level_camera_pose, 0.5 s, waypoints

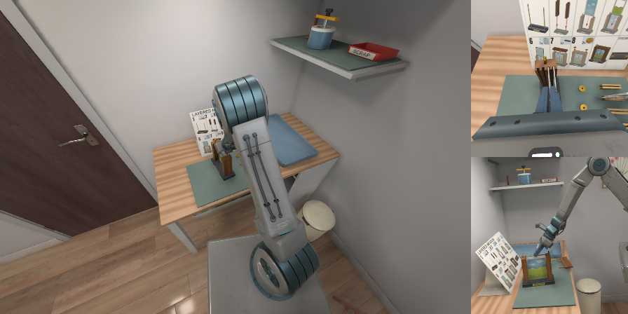R -78 620 629, -32 77 56, 87 0 50, 3. Camera 810, 0 74 67, 100 0 0
R481655407468577556587500550003

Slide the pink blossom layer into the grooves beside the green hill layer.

R481650407465577553583499556007
